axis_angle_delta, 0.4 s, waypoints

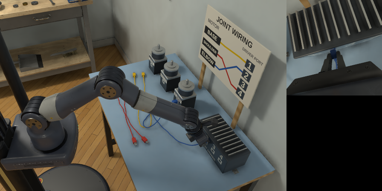R 752 -83 59, 41 13 -90, 29 -96 0, 18. Base. Camera 410 -775 1040, 7 72 -69, 100 -10 1

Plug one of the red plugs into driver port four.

position: 0.0 0.0 0.2; rotation: 0.20 -0.97 0.12 0.5; gripper: 3.8
base: 0.0 0.0 0.0
